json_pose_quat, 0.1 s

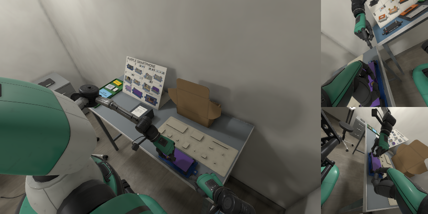R 333 -219 72, 3 10 -99, 35 93 10, 0, tips 33 78 95, 29 110 121, 6 40 64, -9 38 59, -22 37 54. L 349 -6 52, -1 -2 -100, -25 97 -2, 3, tips 18 -34 106, 18 -58 108, 7 -44 65, -10 -41 59, -21 -41 53. Base. Camera 124 -321 760, 45 58 -67, 70 -70 -14
{"right": {"position": [0.333, -0.219, 0.072], "rotation": [0.007, 0.180, 0.982, 0.051], "gripper": 0.000, "thumb": [0.033, 0.078, 0.095], "index": [0.029, 0.110, 0.121], "middle": [0.006, 0.040, 0.064], "ring": [-0.009, 0.038, 0.059], "little": [-0.022, 0.037, 0.054]}, "left": {"position": [0.349, -0.006, 0.052], "rotation": [0.007, 0.128, -0.992, 0.009], "gripper": 0.003, "thumb": [0.018, -0.034, 0.106], "index": [0.018, -0.058, 0.108], "middle": [0.007, -0.044, 0.065], "ring": [-0.010, -0.041, 0.059], "little": [-0.021, -0.041, 0.053]}, "base": [0.000, 0.000, 0.000]}

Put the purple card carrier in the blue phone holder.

{"right": {"thumb": [0.033, 0.078, 0.094], "middle": [0.005, 0.040, 0.065], "ring": [-0.010, 0.037, 0.059], "little": [-0.022, 0.037, 0.055]}, "left": {"position": [0.329, 0.010, 0.048], "rotation": [0.013, 0.050, -0.999, 0.007], "gripper": 0.001, "thumb": [0.018, -0.037, 0.105], "index": [0.018, -0.055, 0.106], "ring": [-0.010, -0.042, 0.058]}}
